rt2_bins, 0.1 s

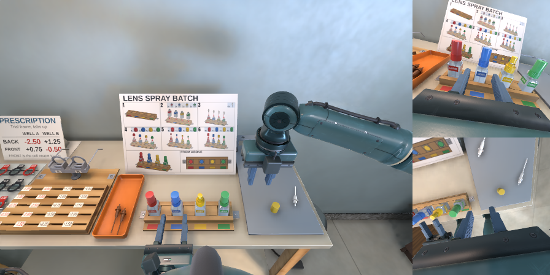R 411 -140 968, -1 1 -100, 2 -100 -1, 36. L 353 89 864, 100 2 -7, 2 -100 -1, 48. Base. Head 0 40. Camera 114 0 1363, 76 0 -64, 0 -100 0

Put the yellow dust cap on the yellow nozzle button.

0 129 112 118 128 128 128 171 128 127 126 128 128 128 143 128 128 128 128 128
